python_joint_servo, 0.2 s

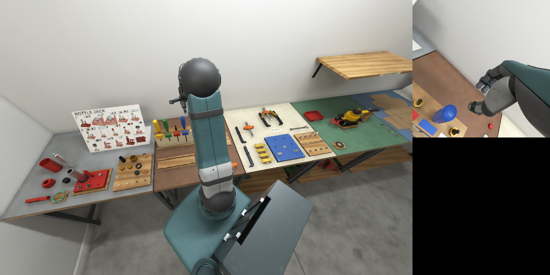R joints 30 27 104 12 0, 579 -283 277, 0 1 -100, 86 -51 0, 34, tips 15 23 125, 21 71 125, 4 72 125. Torso joints 721. Base. Head -46 52. Camera -8 119 866, 43 -44 -79, -72 -70 0
arm.servo_j([0.524, 0.468, 1.820, 0.212, 0.009])
arm.gripper.move(0.034)
arm.move_thumb(0.015, 0.023, 0.125)
arm.move_index(0.021, 0.071, 0.125)
arm.move_middle(0.004, 0.072, 0.125)
torso.move(0.721)
base.move(0.000, 0.000, 0.000)
head.move(-0.799, 0.907)

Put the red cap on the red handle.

arm.servo_j([0.610, 0.527, 1.773, 0.197, 0.000])
arm.move_index(0.021, 0.071, 0.126)
arm.move_middle(0.004, 0.071, 0.125)
head.move(-0.798, 0.907)
